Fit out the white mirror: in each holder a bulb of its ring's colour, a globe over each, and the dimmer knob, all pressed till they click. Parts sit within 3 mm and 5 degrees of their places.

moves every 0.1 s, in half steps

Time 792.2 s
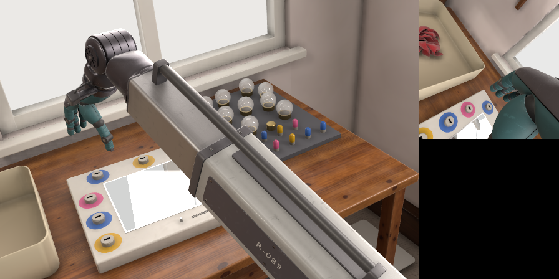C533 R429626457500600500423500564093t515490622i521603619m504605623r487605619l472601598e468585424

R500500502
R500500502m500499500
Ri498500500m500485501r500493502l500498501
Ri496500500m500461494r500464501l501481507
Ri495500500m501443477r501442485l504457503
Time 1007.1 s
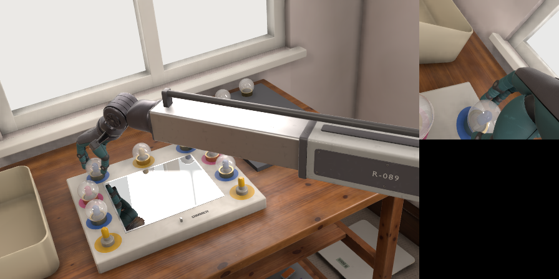C533 R409680509491599504418490556041t515517622i527572623m510575623r492529563l483531556e460633483

hold
hold
R500518502t504539485i494477494m496477492
R498506502t501514497i498492499m498492498r500500499
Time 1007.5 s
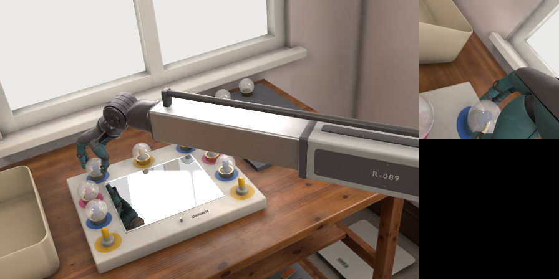C533 R409680509491600504418490556042t514517622i527573623m509575623r492529563l483531556e460633483

R498500502t501500500i501500500m501500500r501500500l500500499
R498496502t501500500i501501500m501501500r499500500l500500499
R500494502t501500500m501501500r499500500l500500501
R500492500t501501499i500501500m500501500l500500501
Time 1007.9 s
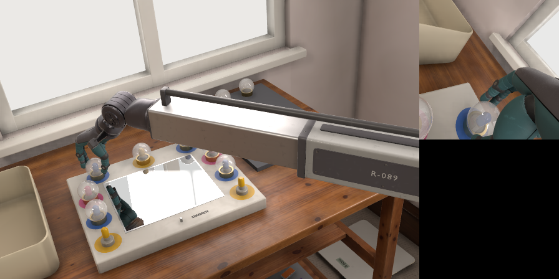C533 R408679509492600504418491556047t514514622i528574623m510577623r492528564l482531556e460632483

R500484502t501499499i500503500m501503500
R502474502t501497499i499507500m499506500r500500503l500500502
R506456509t500495500i498508500m498508500r500499505l500500508
R515442517t500495500i497509499m497509499r500501508l500500510
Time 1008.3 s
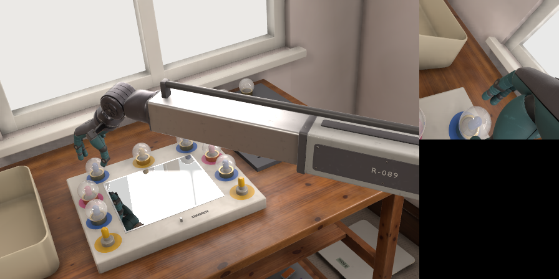C533 R409672510491600504418491556058t515510622i526582623m508584623r492528568l482531561e461627483

R532434534500502500500i497507500m498507500l500501510
R552440552500506500500m499503500r500501504
R565458569500508500500m499500500r500501503l500502504
R572480576500508500500m499498500r500501503l500501502
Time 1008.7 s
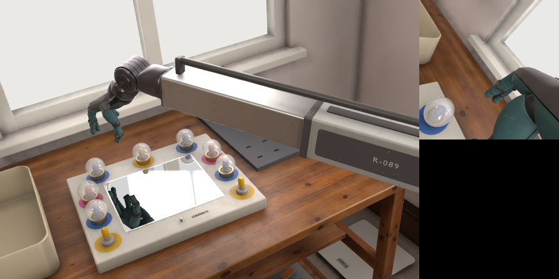C533 R420661522492600505420491560065t515508621i524587623m507589623r492530575l482532568e469617491

R573494578500510500500l500501502
R573502578502510500500r500501502
R573506578502510500500
R575506579500512500500l501500501
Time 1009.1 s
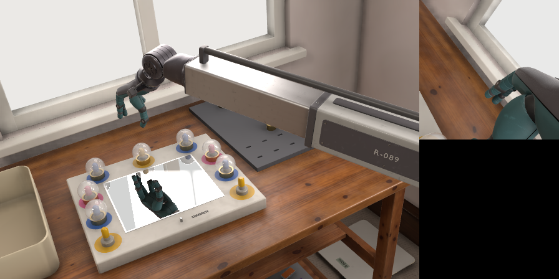C533 R436662538491599506425490565065t515508622i524587623m506587623r492531578l482533570e482617503

R575506579500514500500l501500501
R573506578502514498500
R573506578502514498500l500500501
R573506578502514500500
